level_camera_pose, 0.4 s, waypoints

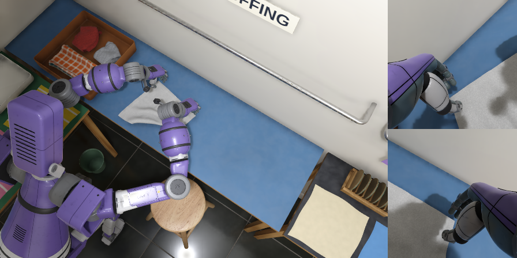R -16 1300 574, 1 100 0, 74 0 68, 35, tips 15 22 124, 21 72 125, 4 71 126, -12 72 122. L -149 1293 721, -1 100 0, -74 0 -67, 35, tips 15 -22 124, 21 -71 125, 4 -72 125, -13 -72 122. Base. Camera 2126, 1 93 35, 100 -1 0
R496825393501600500574500568035t500500500i500500500m500500500r500500500 L463823430499600500426500433035t500500500i500500500m500500500r500500500 B500500500

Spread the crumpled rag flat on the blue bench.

R497832394500600500574500567035t500499500 L464831430500600500426500433034
